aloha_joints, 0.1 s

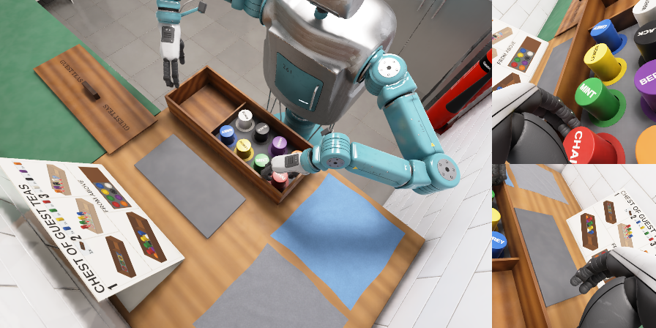R joints 121 67 -78 120 96 -75 22, 488 -231 202, 0 0 -100, 82 57 0, 79, tips 15 -1 124, 22 94 125, 4 94 125. L joints 81 63 -59 126 81 -68 10, 481 189 70, 0 0 -100, -64 77 0, 49, tips 15 -14 124, 21 -78 125, 4 -79 125. Torso joints 173. Base. Camera 818 319 844, -34 -27 -90, -67 74 3
[1.418, 1.095, -1.029, 2.194, 1.408, -1.180, 0.177, 0.51, 0.015, -0.014, 0.124, 0.021, -0.078, 0.125, 0.004, -0.079, 0.125, 2.107, 1.170, -1.357, 2.098, 1.677, -1.307, 0.382, 0.83, 0.015, -0.001, 0.124, 0.022, 0.094, 0.125, 0.004, 0.094, 0.125, 0.173, 0.000, 0.000, 0.000]

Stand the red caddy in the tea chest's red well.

[1.426, 1.094, -1.024, 2.192, 1.417, -1.188, 0.178, 0.51, 0.016, -0.014, 0.124, 0.021, -0.078, 0.125, 0.004, -0.079, 0.125, 2.106, 1.151, -1.361, 2.100, 1.656, -1.308, 0.418, 0.83, 0.015, 0.000, 0.124, 0.021, 0.094, 0.125, 0.004, 0.094, 0.125, 0.173, 0.000, 0.000, 0.000]
